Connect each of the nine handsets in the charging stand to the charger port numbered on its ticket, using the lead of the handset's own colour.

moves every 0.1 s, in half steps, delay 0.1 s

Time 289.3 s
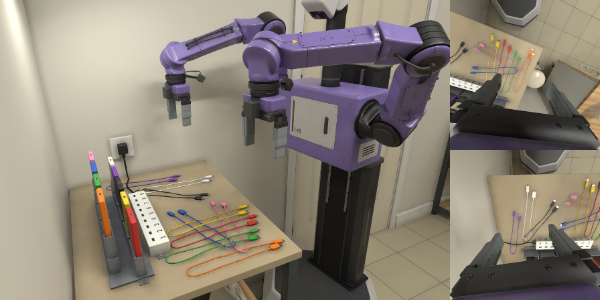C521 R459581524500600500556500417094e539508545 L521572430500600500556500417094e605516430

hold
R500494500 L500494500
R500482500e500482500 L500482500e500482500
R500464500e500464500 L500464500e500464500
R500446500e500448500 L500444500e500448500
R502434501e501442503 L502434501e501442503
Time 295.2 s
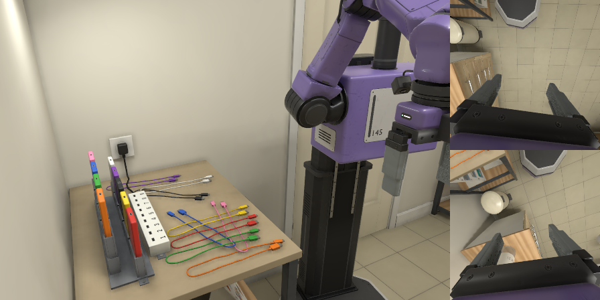C521 R575562356500600500597500526094e581488435 L684552383500600500597500526094e712497459

B554500496
B546500498
B536500497
B525500498
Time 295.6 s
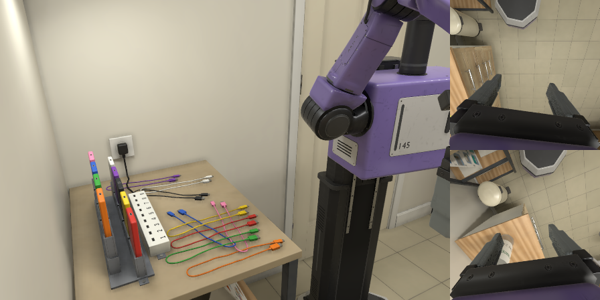C521 R579562334500600500597500524094e586488415 L688553360500600500597500524094e717497438

B512500499
B503500497
B499500492
B499500483
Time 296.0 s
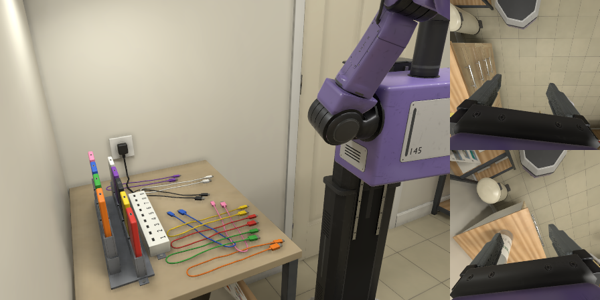C521 R579562331500600500597500524094e586488413 L688553355500600500597500523094e717497434

B500500475
L499502494 B500500467
R496502498 B500500460
B500500452
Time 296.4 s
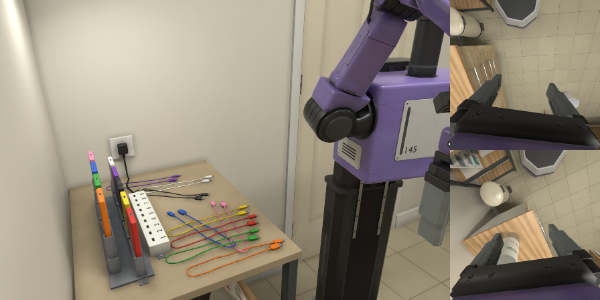C521 R568562334500600500599500516094e581488416 L679553350500600500599500515094e714497425

L496498504 B500500446
B500500440
B500500435
R498500498 L498500498 B500500430
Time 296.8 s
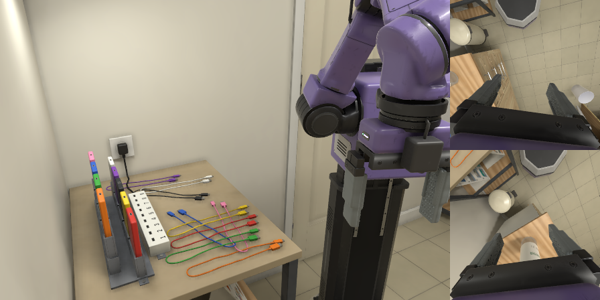C521 R546562345500600500600500499094e573488423 L659552342500600500600500499094e705497408

R498500500 B500500426
B500500422
B500500419
B500500417
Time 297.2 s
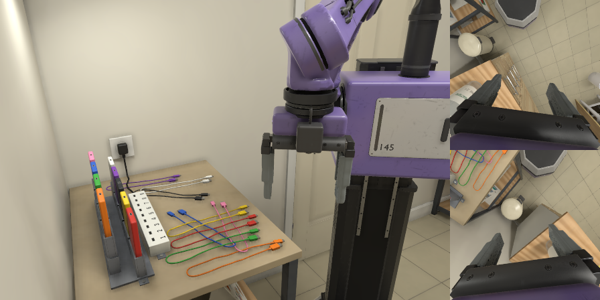C521 R521562364500600500597500477094e564488435 L630552335500600500597500476094e689497390

B500500416
B500500416
B500500416
B500500417
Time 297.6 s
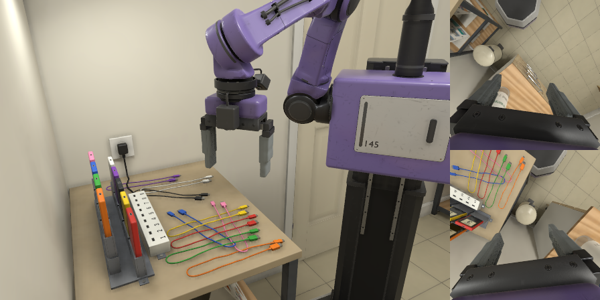C521 R499562391500600500588500453094e558488449 L597552336500600500588500453094e668497374

B500500419
B500500422
B500500426
B500500430
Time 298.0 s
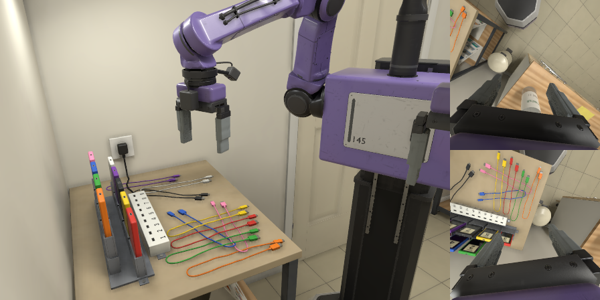C521 R485562422500600500575500433094e556488463 L567552345500600500574500433094e645497365

B500500435
B500500440
B500500446
B500500452
